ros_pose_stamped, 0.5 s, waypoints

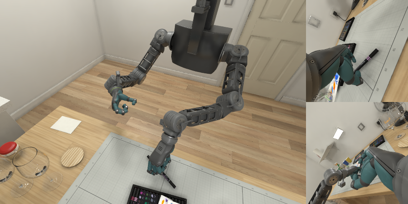R 651 -74 172, -3 99 -10, 100 4 3, 26, tips 16 18 107, 17 75 108, 6 44 74, -10 40 66. L 760 147 19, 12 33 -94, -94 33 0, 20, tips 17 -23 106, 17 -71 108, 6 -44 74, -10 -40 66. Base. Camera 1024 237 653, -65 -36 -67, -51 86 3
right_pose: {position: {x: 0.6513, y: -0.0744, z: 0.1720}, orientation: {x: -0.507, y: -0.542, z: -0.475, w: 0.473}}
right_gripper: {position: 0.0262}
right_thumb: {thumb_x: 0.0161, thumb_y: 0.0184, thumb_z: 0.1067}
right_index: {index_x: 0.0165, index_y: 0.0755, index_z: 0.1076}
right_middle: {middle_x: 0.0060, middle_y: 0.0437, middle_z: 0.0744}
right_ring: {ring_x: -0.0098, ring_y: 0.0402, ring_z: 0.0662}
left_pose: {position: {x: 0.7602, y: 0.1467, z: 0.0189}, orientation: {x: -0.571, y: 0.801, z: 0.102, w: 0.147}}
left_gripper: {position: 0.0196}
left_thumb: {thumb_x: 0.0166, thumb_y: -0.0225, thumb_z: 0.1061}
left_index: {index_x: 0.0169, index_y: -0.0708, index_z: 0.1075}
left_middle: {middle_x: 0.0060, middle_y: -0.0435, middle_z: 0.0743}
left_ring: {ring_x: -0.0099, ring_y: -0.0405, ring_z: 0.0658}
base: {forward: 0.0000, left: 0.0000, turn_left: 0.000}

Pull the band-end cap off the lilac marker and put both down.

right_pose: {position: {x: 0.6512, y: -0.0747, z: 0.1718}, orientation: {x: -0.507, y: -0.542, z: -0.474, w: 0.473}}
right_gripper: {position: 0.0261}
right_thumb: {thumb_x: 0.0160, thumb_y: 0.0186, thumb_z: 0.1068}
right_index: {index_x: 0.0162, index_y: 0.0756, index_z: 0.1083}
right_middle: {middle_x: 0.0060, middle_y: 0.0437, middle_z: 0.0737}
right_ring: {ring_x: -0.0098, ring_y: 0.0404, ring_z: 0.0668}
left_pose: {position: {x: 0.7671, y: 0.1457, z: -0.0067}, orientation: {x: -0.569, y: 0.803, z: 0.102, w: 0.148}}
left_gripper: {position: 0.0194}
left_thumb: {thumb_x: 0.0169, thumb_y: -0.0226, thumb_z: 0.1066}
left_index: {index_x: 0.0170, index_y: -0.0706, index_z: 0.1073}
left_middle: {middle_x: 0.0060, middle_y: -0.0436, middle_z: 0.0748}
left_ring: {ring_x: -0.0093, ring_y: -0.0405, ring_z: 0.0660}
base: {forward: 0.0000, left: 0.0001, turn_left: 0.000}
